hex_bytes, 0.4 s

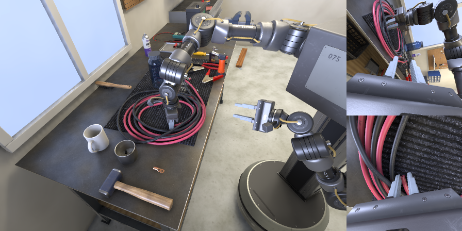R -69 627 592, -9 100 -1, -16 0 99, 18. L 207 510 537, -78 19 59, 16 -85 50, 33. Camera 646, -6 69 72, 100 9 0

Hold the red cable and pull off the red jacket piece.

7FB7FD7FD800800800FFF800800800800800800B32
